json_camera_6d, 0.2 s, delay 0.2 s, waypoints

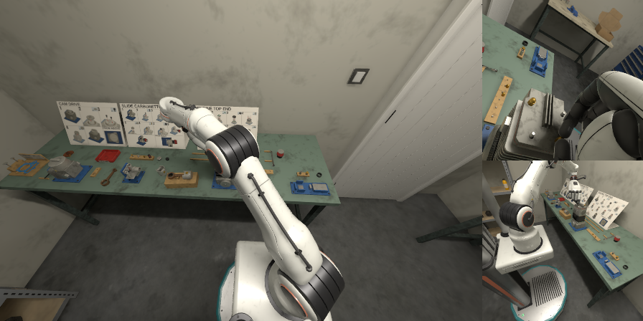R -119 -21 804, 10 66 74, 94 19 -29, 0, tips 24 54 154, 26 78 156, 9 63 89, -14 59 80, -31 60 72. Base. Head 3 49. Camera 1634, 0 -65 -76
{"arm": {"position": [-0.119, -0.021, 0.804], "rotation": [0.337, -0.723, 0.603, 0.936, 0.192, -0.293], "gripper": 0.000, "thumb": [0.024, 0.054, 0.154], "index": [0.026, 0.078, 0.156], "middle": [0.009, 0.063, 0.089], "ring": [-0.014, 0.059, 0.080], "little": [-0.031, 0.060, 0.072]}, "base": [0.000, 0.000, 0.000], "head": [0.053, 0.862]}

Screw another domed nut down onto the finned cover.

{"arm": {"position": [-0.122, -0.023, 0.808], "rotation": [0.872, -0.375, 0.315, 0.489, 0.719, -0.495], "gripper": 0.000, "thumb": [0.026, 0.063, 0.149], "index": [0.028, 0.071, 0.152], "middle": [0.009, 0.063, 0.089], "ring": [-0.014, 0.061, 0.079], "little": [-0.030, 0.059, 0.073]}, "base": [0.000, 0.000, 0.000], "head": [0.053, 0.862]}
